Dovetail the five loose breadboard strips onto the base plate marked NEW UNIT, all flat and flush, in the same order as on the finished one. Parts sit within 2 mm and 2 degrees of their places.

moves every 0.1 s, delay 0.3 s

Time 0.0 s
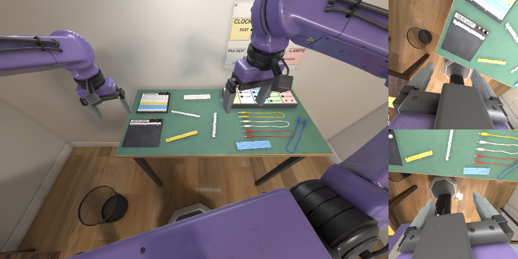C555 R534573323500600500596500528094e610539293 L426596335500600500596500528094e413515257

hold
B501500506
B503500520
R499500500 L499500500 B505500539
L497501500 B507500555
B509501563
B509500562
R499500500 B507500552
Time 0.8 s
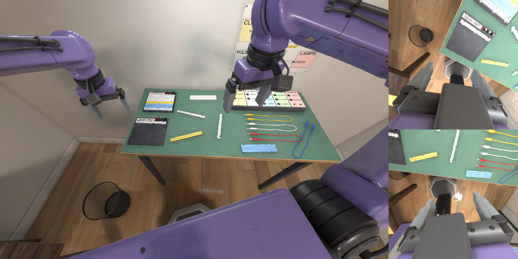C555 R534573323500600500596500528094e609539293 L425596335500600500596500528094e413515257

B505500536
B503500517
R502499499 L503499499
R502500500
hold
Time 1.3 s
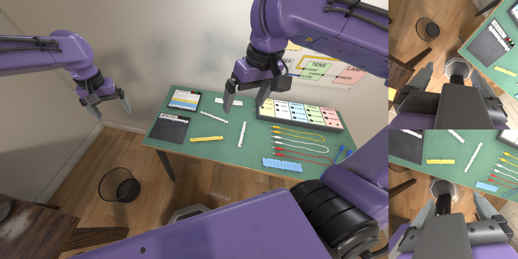C555 R534573323500600500596500528094e611539293 L426596335500600500596500528094e414515257

hold
hold
R500503505 L498500495
R502508510 L496500489
R504516521500501500500 L491500477500497500500
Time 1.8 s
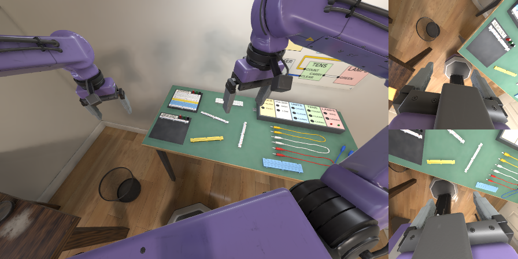C555 R534573323500600500596500528094e610539293 L426596335500600500596500528094e413514257

R505524530500504500463 L486500468500494500500
R506532540500511500500 L483500461500492500500
R507537547500520500500 L484500461500492500500
R508540552500531500500e493511516 L487500469
R509542554501539500500e491510517 L491500478
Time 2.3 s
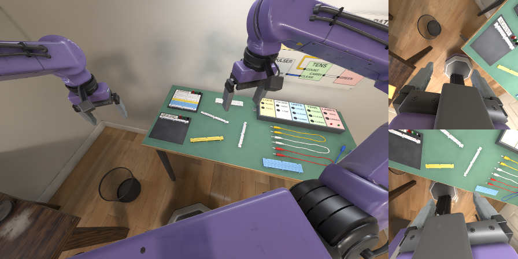C555 R535580332500600500597500524062e609542296 L422596326500600500594500533094e411511248

R509542554501545500500e489509518
R508542554501547500500 L498500495499500500500
R508542554501548500500
R508542554501548500500
R509542554501548499500e476504522
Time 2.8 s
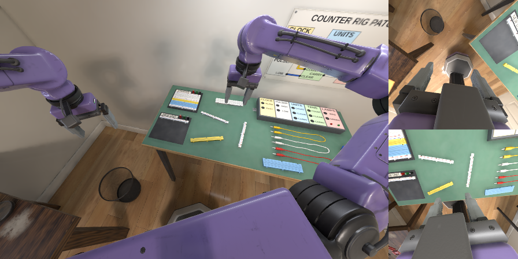C555 R539597354500600499596500472057e605545303 L418596317500600501593500537094e409509240

R509541554501548500500e474507524
R508541554501548500500e471510525
R508541555502548500500e467512526
R508542554502548499500e463516527
R508542554502548500500
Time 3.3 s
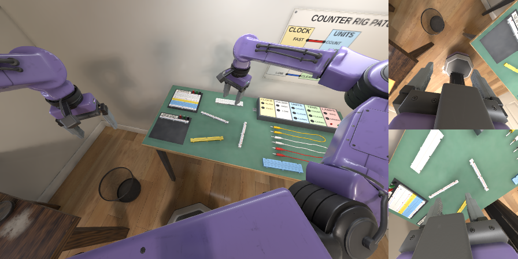C555 R542614376500600499556499417057e595547313 L418596317500600500593500537094e409509240

R507543552501543500500
R507543550501537500500
R506542542501526500500
R504538533502517500500
R502531521
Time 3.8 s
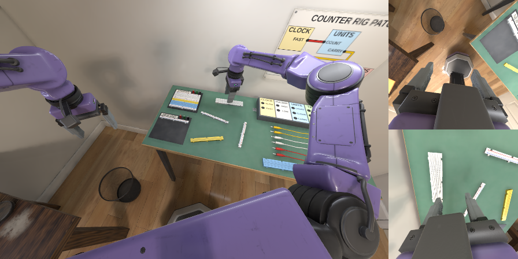C555 R545630396500600499501499400057e582553322 L418596317500600500593500537094e409509240

R501522513502504500500
R500512506
hold
R499501501
R500501500500500500500
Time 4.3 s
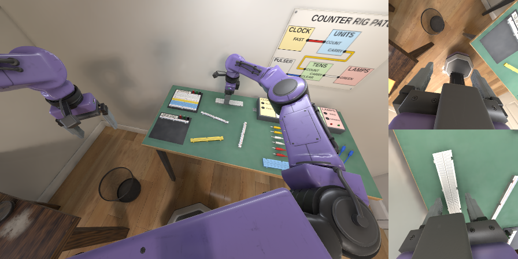C555 R546644407500600500481500402057e566569328 L418596317500600500593500537094e409509240

hold
R500500500
hold
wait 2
R499502501
R499505501
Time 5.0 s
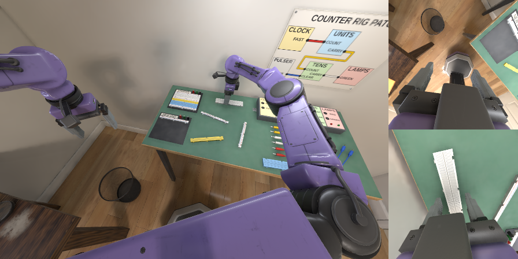C555 R546644407500600500480500402057e565569328 L418596317500600500593500537094e409509240

R499507501
R500508501
R500508501
R500508500
hold
R500503500
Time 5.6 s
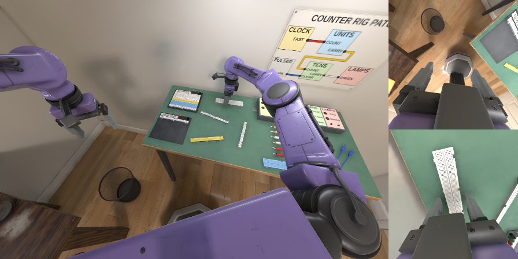C555 R546647408500600500480500402057e564571328 L418596317500600500593500537094e409509240

hold
R500500500500500500460
R500500500500500500460
R500500500500500500463
hold
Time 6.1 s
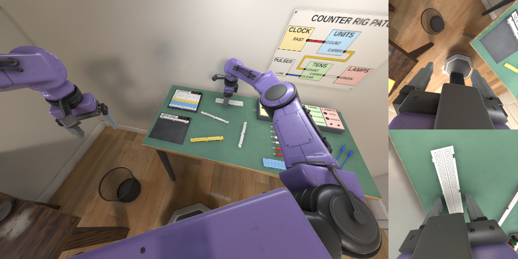C555 R546649408500600500480500402037e563573328 L418596317500600500593500537094e409509240

R500499500
R500498500
R500495500
R500491500
R500488500
R500490500
hold
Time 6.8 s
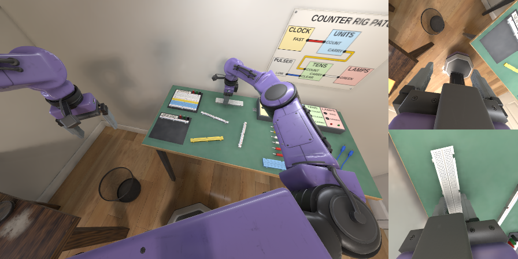C555 R546647408500600500480500402037e563572328 L418596317500600500593500537094e409509240

hold
hold
R500493499
R497486498
R487477492500498500500e511481497
R475474484500494500500
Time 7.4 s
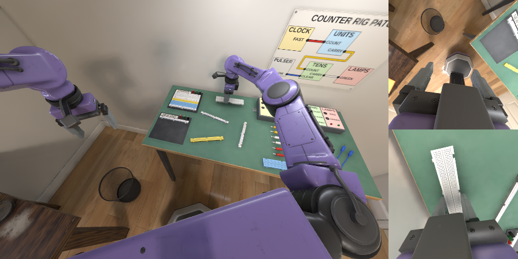C555 R546645408500600500480500402037e564570328 L418596317500600500593500537094e409509240

R462478475500481500500
R454486470500466500500
R453494470499453500500
R457498473499446500500e502495498
R462500476499443500500e501500499
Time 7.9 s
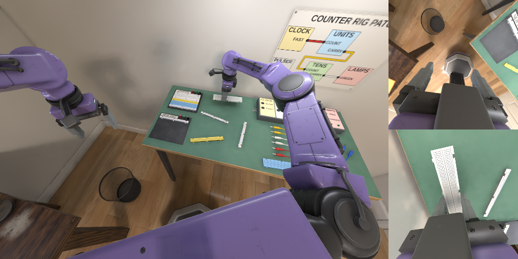C555 R539638404500600500487500401037e568563327 L418596317500600500593500537094e408509240

R464501477499443500500e501503499
R465500477500442500500e497503502
R464499477500442501500e496503502
R464499477500442501500e495504502
R464500477499443500500e493505501
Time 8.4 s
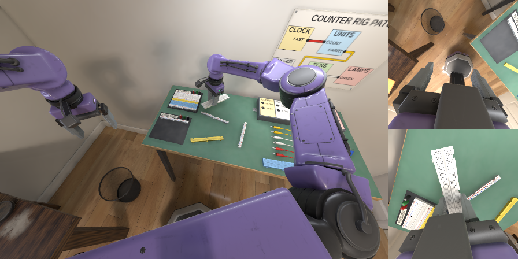C555 R522636392501600500558500418037e569559326 L418596317500600500593500537094e409509240

R465500477500443500500e491507503
R464500478500442500500e489508503
R464499478500442500500e487507503
R464500477500442500500e486508503
R464500477500442500500e486508502
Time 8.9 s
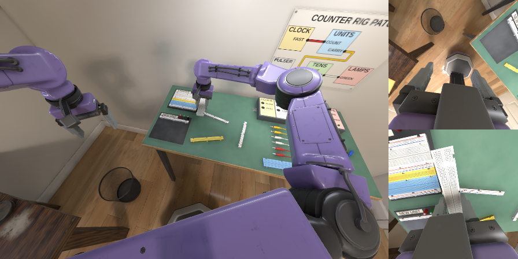C555 R507636383500600500599500488037e566560327 L418596317500600500593500537094e409509240

R464500477500442500500e485510502
R462501476500443500500e481510502
R459503474500445500500e478510501
R458507473500456500500e474512501
R460511475500469500500
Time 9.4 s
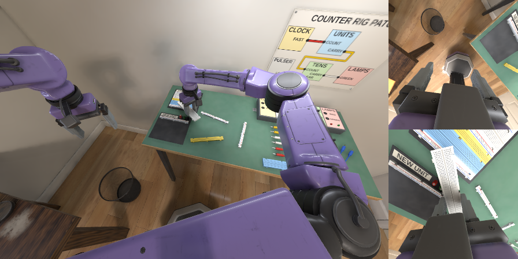C555 R492636373500600500575500566037e561564328 L418596317500600500593500537094e409509240

R470514481500483500500
R481514488
R491510494
R497505498
hold
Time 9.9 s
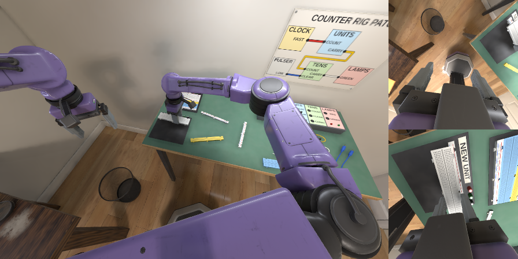C555 R476639363501600500526500597037e551568328 L418596317500600500593500537094e409509240

hold
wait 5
R500502501
R501505502
R501507503
R501507504
